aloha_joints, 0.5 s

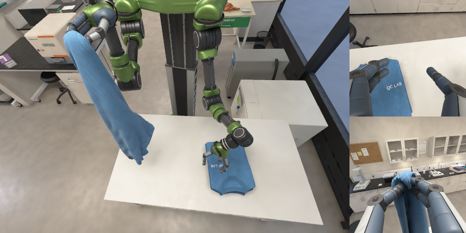R joints -23 74 117 23 -105 98, 615 2 1760, 99 8 -10, 8 -100 0, 0, tips 0 -10 145, 12 6 147, -12 5 147. L joints 35 21 96 58 -110 68, 599 418 1100, 52 -8 -85, -2 -100 9, 79, tips 0 49 145, 12 -47 146, -12 -47 146. Torso joints 764. Base. Camera 881 370 1960, -50 -25 -83, -34 94 -8
[0.618, 0.359, 1.670, 1.017, -1.920, 1.182, 0.63, 0.000, 0.049, 0.145, 0.012, -0.047, 0.146, -0.012, -0.047, 0.146, -0.399, 1.296, 2.047, 0.394, -1.833, 1.711, 0.00, 0.000, -0.010, 0.145, 0.012, 0.006, 0.147, -0.012, 0.005, 0.147, 0.764, 0.000, 0.000, 0.000]

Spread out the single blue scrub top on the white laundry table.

[0.642, 0.296, 1.766, 1.285, -1.944, 1.009, 0.63, 0.000, 0.049, 0.145, 0.012, -0.048, 0.146, -0.012, -0.048, 0.146, -0.286, 1.282, 2.047, 0.704, -1.771, 1.742, 0.00, 0.000, 0.021, 0.126, 0.012, -0.019, 0.133, -0.012, -0.019, 0.133, 0.764, 0.000, 0.000, 0.000]
